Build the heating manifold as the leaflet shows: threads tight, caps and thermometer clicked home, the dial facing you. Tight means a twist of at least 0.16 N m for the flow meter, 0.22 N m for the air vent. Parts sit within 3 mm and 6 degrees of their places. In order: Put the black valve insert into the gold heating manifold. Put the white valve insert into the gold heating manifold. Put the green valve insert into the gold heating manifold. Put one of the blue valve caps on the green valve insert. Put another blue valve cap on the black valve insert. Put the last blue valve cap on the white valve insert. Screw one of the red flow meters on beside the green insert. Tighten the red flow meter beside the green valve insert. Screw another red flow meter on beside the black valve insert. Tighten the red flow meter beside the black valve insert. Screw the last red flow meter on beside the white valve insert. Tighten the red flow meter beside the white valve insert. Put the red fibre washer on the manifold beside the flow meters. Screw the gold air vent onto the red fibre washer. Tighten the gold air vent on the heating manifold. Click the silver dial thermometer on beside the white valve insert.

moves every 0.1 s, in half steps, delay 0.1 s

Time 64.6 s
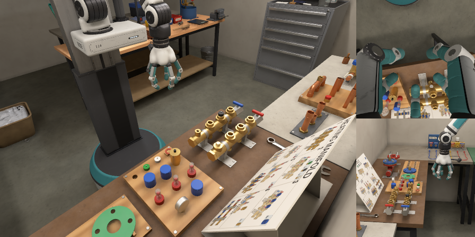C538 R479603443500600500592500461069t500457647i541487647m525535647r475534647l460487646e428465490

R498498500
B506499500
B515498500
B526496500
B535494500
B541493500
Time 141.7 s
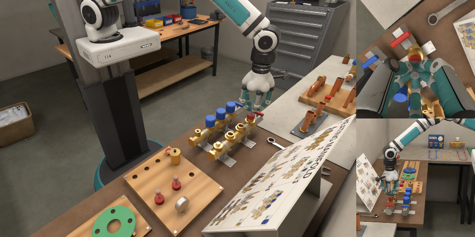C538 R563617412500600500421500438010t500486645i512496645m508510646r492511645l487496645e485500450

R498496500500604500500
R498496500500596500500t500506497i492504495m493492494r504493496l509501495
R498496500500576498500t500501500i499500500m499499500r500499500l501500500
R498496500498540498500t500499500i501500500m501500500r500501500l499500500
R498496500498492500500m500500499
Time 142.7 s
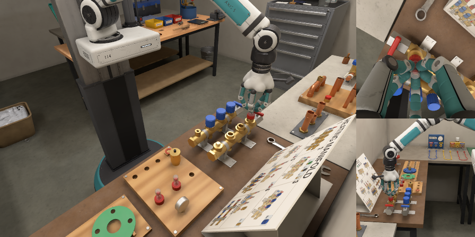C538 R563617412500600500411500454017t500483645i515495645m510513645r490514645l483494645e485500450

R498498500500396500500t500498501i503500501m502503501r499502501l498500501
R498498500500394500500t500498501i503500501
R496498501500394500500t500498501r499501501
R496496501500396500500m501502501r499501501
R498496500500396500500l499500500
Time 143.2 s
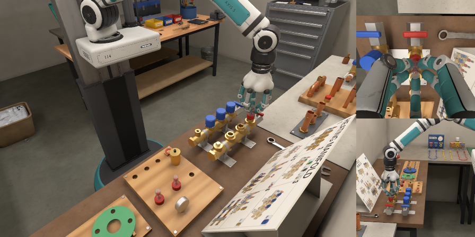C538 R562617412500600500490500400024t500480646i519494646m512516646r488516646l481494646e485499450

R498498500500396500500
R496498501500396500500
R496498501500396500500
R498498500500396500500
R498498500500394500500
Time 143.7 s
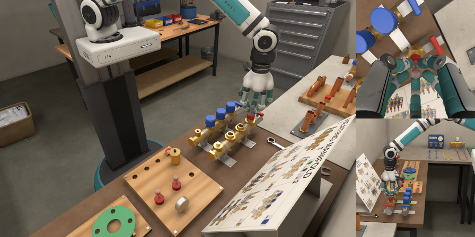C538 R562617412500600500578500437025t500480646i519494646m512517647r488516646l480494646e485499450

R498498500500394500500
R496496499500396500500
R496496499500396500500
R496498501498396500500
R498498502498396500500
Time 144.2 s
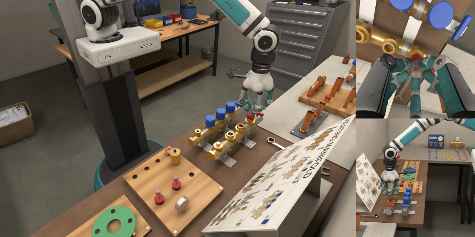C538 R562617412500600500595500531025t500480646i519494646m512517647r488516646l480494646e485500450

R498498502500396500500
R498498500500394500500
R496498499500394500500
R496496501500396500500
R496496501500396500500
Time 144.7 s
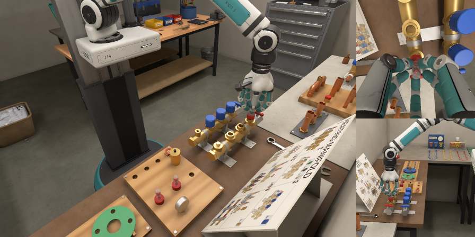C538 R563617412500600500526500597025t500480646i519494646m512517647r488516646l480494646e485500450

R498498500500396500500
R498498500500396500500
R496498501500400500500t500502500i498500500m498498500r501499500l502500500
R496496501500418500500t500505500i496501500m497496500r503496500l504501500
R498498500500442500500i496501500m497496500l504501500
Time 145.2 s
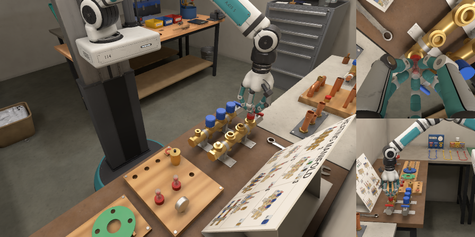C538 R562617412500600500437500577023t500481646i518494646m512516647r488516647l481494646e485500450

R498498500500470500500t500504500i496502500m497496500r503496500l504501500
R496498501500490500500t500501499i498501499m498497498r502498499l502501499
Rt500505497i492503496m495493495r505493496l508503496
Rt500509495i488504493m492489492r508489492l512504493
Rt500510495i487504492m491488492r509488491l513504492
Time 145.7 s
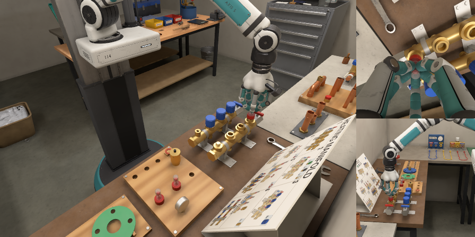C538 R562618412499600500422500563012t500486645i513496645m508511646r491512646l486496645e485500450

hold
R498494498
Ri487504492m491488491
R498494498500500498500t500510495r510487491l513504492
Rt500510494i486505491m490487490r510487490l514505491
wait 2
R498494498500514500500
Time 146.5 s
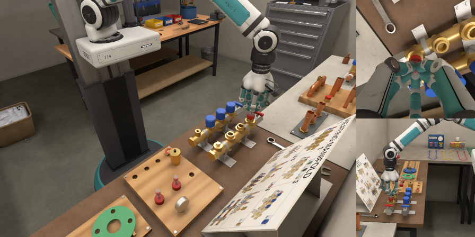C538 R562618412500600500422500563010t500487645i512496645m508511645r492511646l487496645e485500450

R498494498500538500500
R496494499500564500500
R496494499500588498500
R498494498500602498500
R498494498500606500500
